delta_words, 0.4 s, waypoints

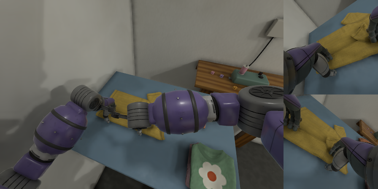R 3 518 266, -7 98 -16, 36 18 92, 39, tips 15 20 125, 21 74 126, 4 73 125, -12 74 122. L -151 517 326, -3 98 -17, -19 -17 -97, 39, tips 15 -19 124, 21 -74 125, 4 -74 125, -13 -74 122. Base. Head 8 48. Camera 544, 0 74 67, 100 0 0

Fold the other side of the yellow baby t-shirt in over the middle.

R right 9 up 24 away 3 tipaway 0 open 1t500500500i500501500m500500500r500500500 L left 11 up 20 away 8 tipaway 0 open 1t500501500i500499500m500499501r500500500 B500500500 E501500
